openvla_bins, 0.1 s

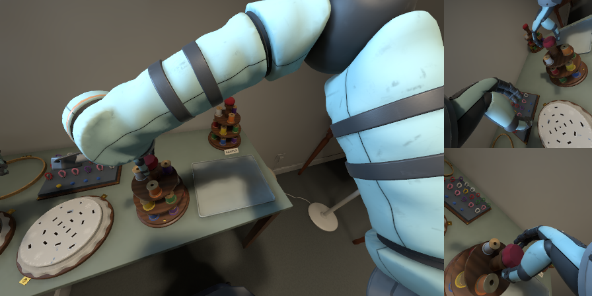R -186 33 369, -9 71 70, -23 -70 67, 51, tips 11 7 104, 21 71 105, 6 71 105. L -410 55 246, -8 70 71, -27 67 -69, 39, tips 12 -13 104, 20 -65 105, 5 -65 105. Base. Head -20 31. Camera 521, 9 -70 -71

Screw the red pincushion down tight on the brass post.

128 128 128 128 128 128 179 128 129 128 128 128 128 128 127 128 128 128 128 128 128 128 125 128 128 128 128 128 128 128 128 128 128 128 128 128 128
